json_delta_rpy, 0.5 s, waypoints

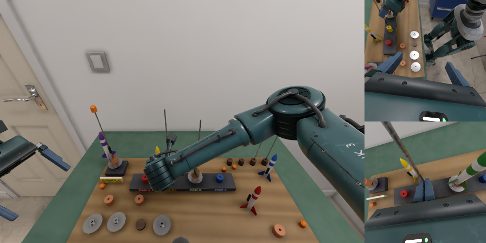R 470 46 143, 71 0 -71, 0 -100 0, 2. L 310 321 258, -19 -68 -70, -96 26 1, 110. Base. Head 0 35. Camera 117 -1 576, 82 -1 -57, -1 -100 0

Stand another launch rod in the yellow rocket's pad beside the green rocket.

{"right": {"position": {"x": -0.1, "y": -1.1, "z": -9.5}, "rotation": {"roll": 0.0, "pitch": 0.0, "yaw": -0.1}, "grip": 0.00}, "left": {"position": {"x": -0.1, "y": 0.0, "z": 0.0}, "rotation": {"roll": 0.4, "pitch": -0.4, "yaw": -0.1}}, "base": {"forward": 0.3, "left": -0.3, "turn_left": 0.0}, "head": {"pan": -0.4, "tilt": 0.1}}
